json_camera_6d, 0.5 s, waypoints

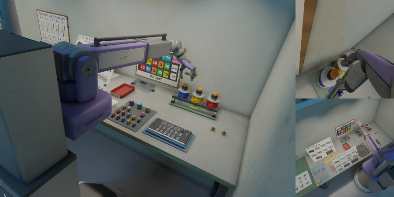R 257 -136 1256, -10 87 48, 98 16 -8, 50, tips 15 15 122, 23 80 123, 6 80 123, -9 31 78, -18 32 71. Base. Camera 656, 10 -86 -49
{"arm": {"position": [0.257, -0.136, 1.256], "rotation": [0.143, -0.468, 0.872, 0.985, 0.157, -0.077], "gripper": 0.050, "thumb": [0.015, 0.015, 0.122], "index": [0.023, 0.080, 0.123], "middle": [0.006, 0.080, 0.123], "ring": [-0.009, 0.031, 0.078], "little": [-0.018, 0.032, 0.071]}, "base": [0.000, 0.000, 0.000]}

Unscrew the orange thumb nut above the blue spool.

{"arm": {"position": [0.258, -0.137, 1.263], "rotation": [0.147, -0.477, 0.867, 0.984, 0.160, -0.078], "gripper": 0.050, "thumb": [0.015, 0.015, 0.122], "index": [0.024, 0.079, 0.123], "middle": [0.006, 0.080, 0.123], "ring": [-0.009, 0.031, 0.078], "little": [-0.018, 0.032, 0.071]}, "base": [0.000, 0.000, 0.000]}
